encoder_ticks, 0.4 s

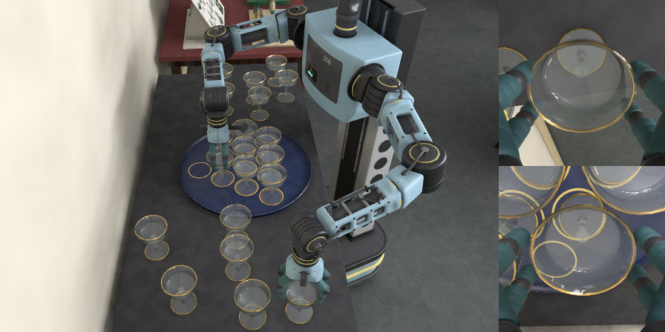R joints 82 17 -88 89 82 -89 4, 461 -6 111, 0 0 -100, 38 93 0, 83, tips 19 -50 131, 19 50 131, -19 49 131, -19 -49 131. L joints 98 78 -107 79 93 -81 -32, 458 525 112, 0 0 -100, -84 54 1, 71, tips 19 44 131, 19 -43 132, -19 -44 132, -19 43 132. Torso joints 609. Base. Camera 803 1015 1080, -29 -67 -69, -91 41 -1
2983,2241,1042,3063,2985,1037,2098,83,19,-50,131,19,50,131,-19,49,131,-19,-49,131,3159,2934,832,2948,3107,1124,1686,71,19,44,131,19,-43,132,-19,-44,132,-19,43,132,609,0,0,2048

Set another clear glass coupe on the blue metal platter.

3020,2301,1082,3129,3025,984,2142,83,19,-50,131,19,49,131,-19,49,131,-19,-50,131,3234,2937,892,3037,3101,994,1730,56,19,35,131,19,-31,131,-19,-30,131,-19,30,132,612,0,0,2048
